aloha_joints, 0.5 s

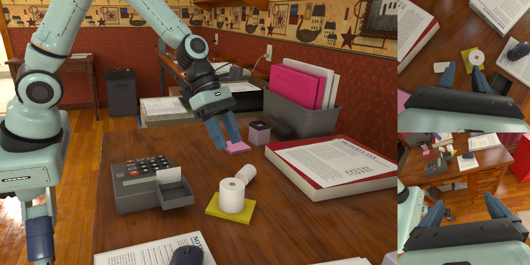R joints 7 13 4 101 38 67 67, 361 -89 245, 1 82 -57, 100 -2 -1, 94. L joints 99 5 36 110 43 24 103, 209 604 138, 48 26 -84, 46 -89 0, 40. Torso joints 288. Camera 760 379 411, -89 25 -39, 27 96 0
[1.735, 0.085, 0.629, 1.920, 0.756, 0.418, 1.805, 0.42, 0.130, 0.230, 0.075, 1.770, 0.664, 1.169, 1.171, 1.00, 0.288]

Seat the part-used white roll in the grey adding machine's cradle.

[1.635, 0.287, 0.509, 1.816, 0.647, 0.250, 1.986, 0.85, 0.130, 0.230, 0.075, 1.770, 0.664, 1.170, 1.171, 1.00, 0.288]
